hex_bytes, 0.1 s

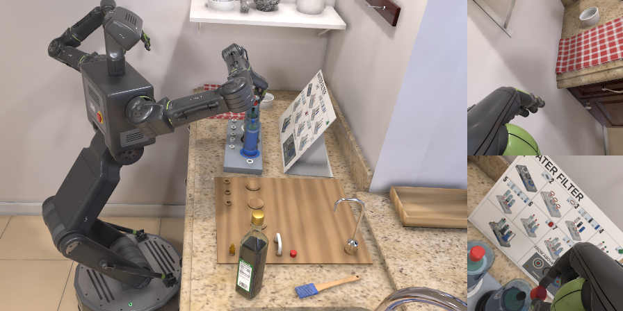R 139 800 1542, 0 100 0, 99 0 14, 6, tips 16 32 124, 16 61 125, 7 45 62, -10 42 56, -22 42 51. L -388 772 1909, 1 100 0, -83 0 -55, 96, tips 15 12 123, 21 -106 124, 4 -106 125, -13 -107 122, -28 -104 102. Base. Camera 1022, 4 57 82, 100 -7 0

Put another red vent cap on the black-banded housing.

829808849800800800FFF800800800800800800800800800800800800800800800800800800800800800000800800800800800800800800800800800800800800800800800800
